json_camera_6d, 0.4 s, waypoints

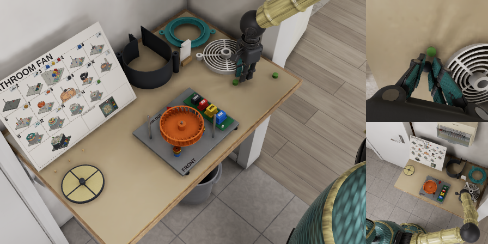R 223 -176 1511, -1 60 80, -44 -72 54, 18. Base. Camera 2008, 0 -60 -80
{"arm": {"position": [0.223, -0.176, 1.511], "rotation": [-0.899, 0.344, -0.270, -0.437, -0.722, 0.536], "gripper": 0.018}, "base": [0.000, 0.000, 0.000]}

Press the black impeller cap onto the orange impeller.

{"arm": {"position": [0.140, -0.137, 1.400], "rotation": [-0.922, 0.309, -0.233, -0.386, -0.744, 0.546], "gripper": 0.000}, "base": [0.000, 0.000, 0.000]}
